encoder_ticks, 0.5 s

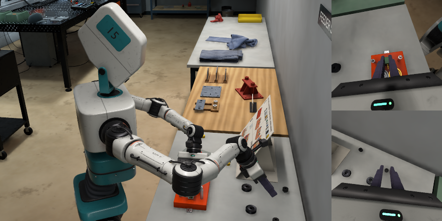R joints 86 65 -92 102 -122 64 58, 592 -379 159, 56 -12 -82, -21 -98 0, 25. L joints 64 8 -84 84 -88 63 -50, 347 -163 63, -29 -54 -79, -88 48 -1, 15. Torso joints 408. Base. Camera -121 -1372 1059, 26 87 -43, 95 -31 -3
3023,2785,1003,3209,660,2775,2704,25,2772,2134,1097,3008,1043,2768,1475,15,408,0,0,2048

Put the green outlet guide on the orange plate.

3023,2785,1003,3209,660,2774,2704,25,2765,2132,1093,3001,1040,2763,1469,0,408,0,0,2048
